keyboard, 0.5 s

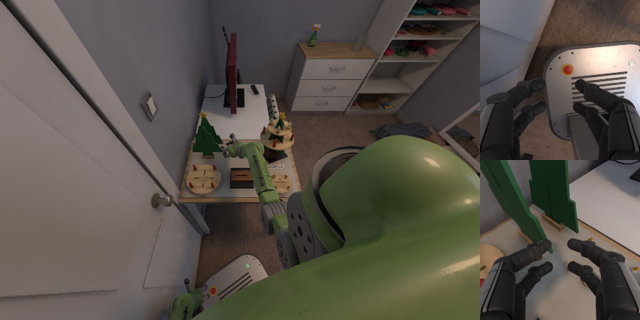R -77 711 617, -56 60 57, 72 0 70, 21, tips 18 -19 147, 18 18 147, -18 19 147, -18 -19 147. L -213 1091 -59, 5 100 8, 91 -8 42, 39, tips 18 28 147, 18 -28 147, -18 -28 147, -18 28 147. Base. Head -31 53. Camera 1571, 0 80 60, 100 0 0

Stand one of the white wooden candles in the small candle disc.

R> d9 f13 w81 q10 x1
